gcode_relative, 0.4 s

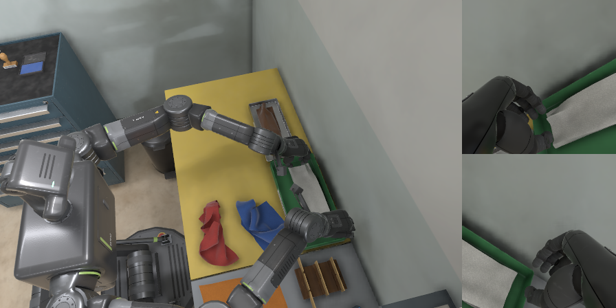R 745 -138 123, 13 5 -99, 99 0 13, 28, tips 15 25 124, 21 68 125, 4 69 125, -12 70 122, -28 71 109. L 717 101 115, 11 1 -99, -99 -7 -11, 26, tips 15 -27 124, 21 -67 125, 4 -67 125, -13 -68 122, -28 -69 109. Base. Camera 431 -357 1037, 7 51 -86, 97 -23 -6

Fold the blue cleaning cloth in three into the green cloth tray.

T1 G91 G1 X-26.5 Y-32.1 Z22.1 A6.0 B2.4 C0.9 S28.3
T2 G91 G1 X-63.2 Y-36.5 Z-0.3 A-0.4 B3.0 C8.4 S25.9
